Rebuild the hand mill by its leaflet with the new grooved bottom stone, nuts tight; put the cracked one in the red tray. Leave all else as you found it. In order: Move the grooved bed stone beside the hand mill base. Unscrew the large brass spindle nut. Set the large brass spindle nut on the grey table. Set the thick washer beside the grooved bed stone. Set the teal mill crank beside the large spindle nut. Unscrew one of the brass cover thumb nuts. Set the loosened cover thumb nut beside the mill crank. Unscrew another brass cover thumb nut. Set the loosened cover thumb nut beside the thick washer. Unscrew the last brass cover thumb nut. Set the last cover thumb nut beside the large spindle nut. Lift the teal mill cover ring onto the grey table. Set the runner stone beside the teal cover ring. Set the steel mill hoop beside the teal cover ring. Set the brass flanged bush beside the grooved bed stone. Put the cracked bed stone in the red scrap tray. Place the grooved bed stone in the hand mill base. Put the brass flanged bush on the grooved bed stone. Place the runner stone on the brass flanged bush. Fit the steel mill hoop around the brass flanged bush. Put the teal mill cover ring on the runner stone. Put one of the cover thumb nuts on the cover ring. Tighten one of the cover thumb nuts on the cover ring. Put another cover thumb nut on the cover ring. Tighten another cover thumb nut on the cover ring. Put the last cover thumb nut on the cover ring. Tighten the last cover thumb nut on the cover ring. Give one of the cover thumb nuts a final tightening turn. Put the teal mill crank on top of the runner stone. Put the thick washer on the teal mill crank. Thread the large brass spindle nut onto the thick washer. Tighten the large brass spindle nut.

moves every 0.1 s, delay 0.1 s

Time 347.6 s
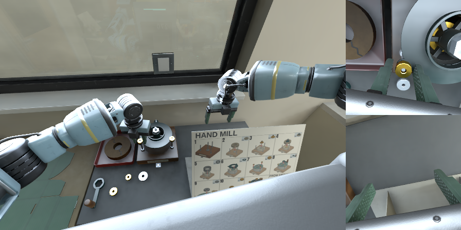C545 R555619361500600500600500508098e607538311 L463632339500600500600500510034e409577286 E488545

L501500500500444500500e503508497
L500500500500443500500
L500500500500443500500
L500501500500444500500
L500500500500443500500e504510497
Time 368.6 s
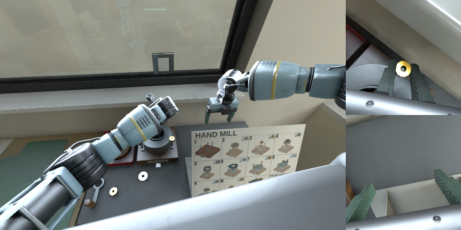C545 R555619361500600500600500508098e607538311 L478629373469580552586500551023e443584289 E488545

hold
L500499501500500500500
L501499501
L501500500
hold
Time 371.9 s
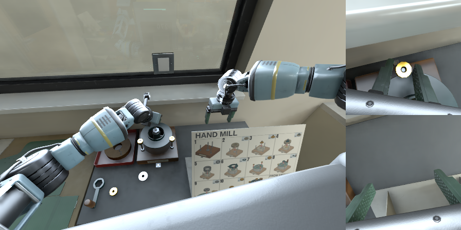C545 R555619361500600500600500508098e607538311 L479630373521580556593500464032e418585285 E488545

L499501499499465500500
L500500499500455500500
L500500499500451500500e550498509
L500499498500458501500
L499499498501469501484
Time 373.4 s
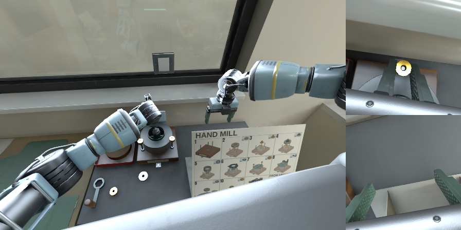C545 R555619361500600500600500508098e607538311 L479630373510580559599500484023e420586285 E488545

L500500501500517500509
hold
L500499500
L500499500500497500500
L500500500500482500500
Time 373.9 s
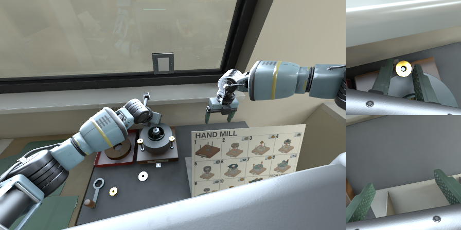C545 R555619361500600500600500508098e607538311 L479630373521580556593500464032e417585284 E488545

L500501500500465500500
L500501500500454500500e541503507
L499500500500451501500
L499499499501459501500
L500500498500469501484
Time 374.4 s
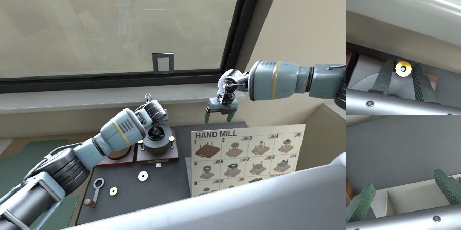C545 R555619362500600500600500508098e607538311 L479630373481580557595500531032e438586287 E488545

L499500498500482501500
hold
hold
L500499500500503500500
L501499500500518500490
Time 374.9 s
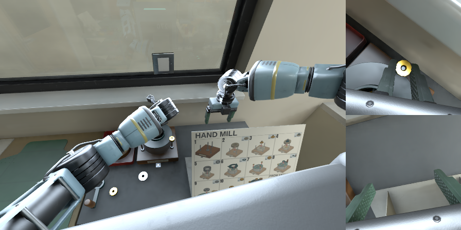C545 R555619361500600500600500508098e607538311 L478631373469580551586500551023e443585288 E488545

L501499501500535500500e454507495
L501499501500546500500
L501499500500549500500
L501499500500541500500
L501499500501530500510e476492497
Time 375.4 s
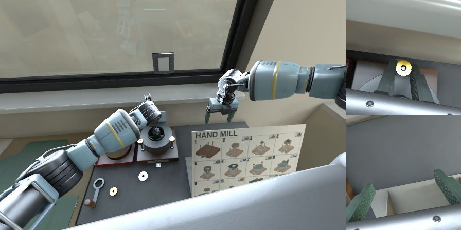C545 R556619361500600500600500508098e607538311 L479631373510580559599500484023e420587284 E488545

L500498500501517500509
hold
hold
L500501500500497500500
L500501501499482500500
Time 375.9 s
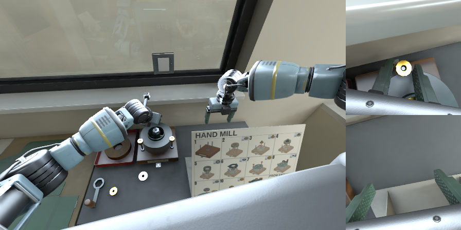C545 R555619361500600500600500508098e607538311 L479630373521580556593501464032e417585284 E488545

L500501500499465500500
L500500500500454500500
L499500500501451500500
L500499499501457501500
L499499498500469501500e539490507
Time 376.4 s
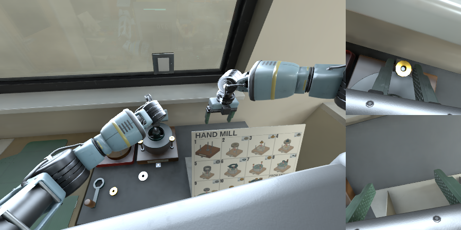C545 R555619361500600500600500508098e607538311 L479631373481580557595500531032e438587287 E488545

L499499499500483501500
hold
L500501499500499500500
hold
L500500500500500500484
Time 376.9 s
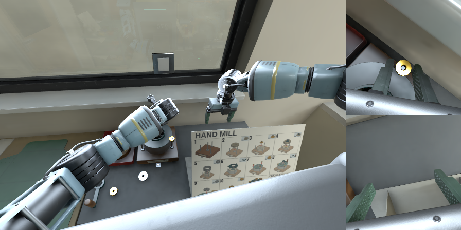C545 R555619361500600500600500508098e607538311 L479630373469580552586500551032e444585288 E488545

hold
L500500501500503499500
L500500502500518499500
L500500501500535500500
L500501500500546500500e446505492
L501500500500548500500
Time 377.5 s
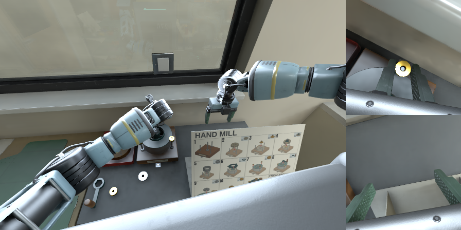C545 R555619361500600500600500508098e607538311 L479630373489580559598500519023e428587286 E488545

L501500500500540500500
L500500500501530500509
L500500500501516500500
hold
L501499500500501500500
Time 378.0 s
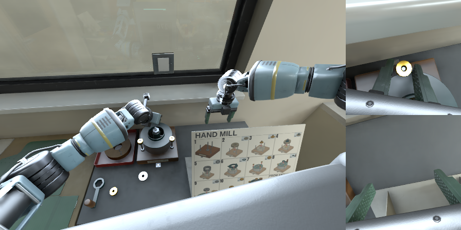C545 R555619361500600500600500508098e607538311 L479630373522580557593500464032e417586284 E488545

L500500500500497500500
L499501500499482500500
L500501500499465500500e526504506
L500500500500454500500
L500499500500451501500
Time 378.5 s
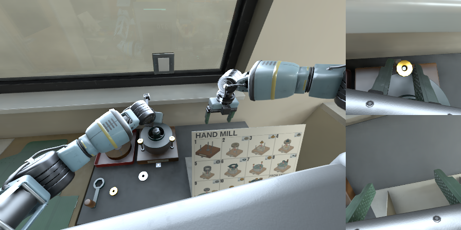C545 R556619361500600500600500508098e607538311 L479631373502580560600500497032e427587286 E488545

L500499499500459501500
L500499499500469501484
L499500499500482500500
hold
L500499500
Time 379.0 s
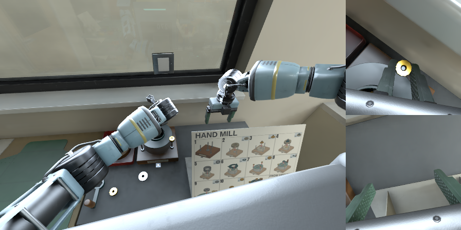C545 R555619361500600500600500508098e607538311 L478630373469580551586500551023e444585288 E488545

L500499500501503500500
L500499501501518500500e474503497
L501499501500535500490
L501500501500546500500
L501499501501549500500e449499492
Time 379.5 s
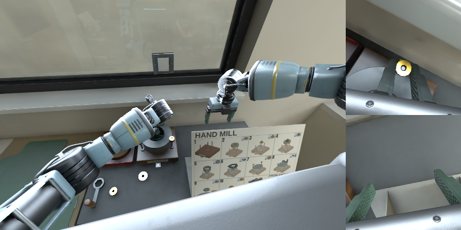C545 R555619362500600500600500509098e607538311 L479631373488580558598500519023e428587286 E488545

L501499501501541500500
L500499501501530500510
L500499501501516500509
hold
L500500500500501500500
